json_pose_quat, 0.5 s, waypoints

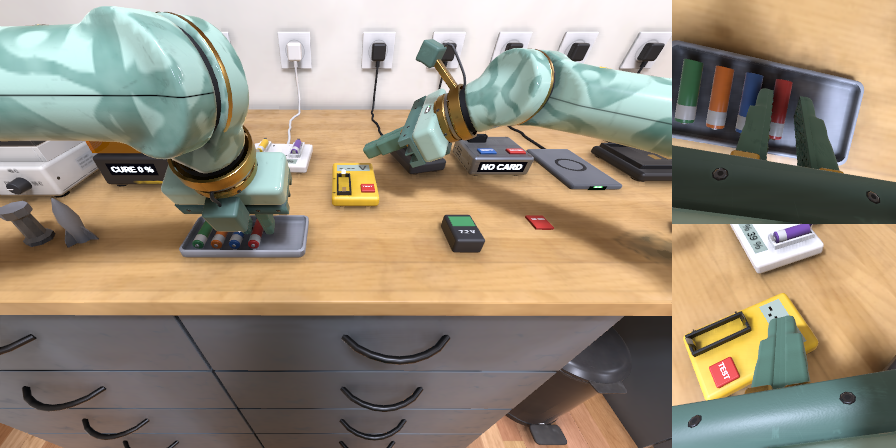R 749 -61 65, 42 73 -54, 91 -37 22, 0. L 601 105 26, 43 0 -90, 0 -100 0, 20. Camera 321 0 258, 77 0 -64, 0 -100 0
{"right": {"position": [0.749, -0.061, 0.065], "rotation": [0.182, -0.697, -0.533, -0.443], "gripper": 0.000}, "left": {"position": [0.601, 0.105, 0.026], "rotation": [0.001, -0.975, 0.001, -0.222], "gripper": 0.020}}

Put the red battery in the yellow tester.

{"right": {"position": [0.749, -0.060, 0.065]}, "left": {"position": [0.601, 0.105, 0.022], "rotation": [0.000, -0.975, 0.001, -0.223], "gripper": 0.009}}
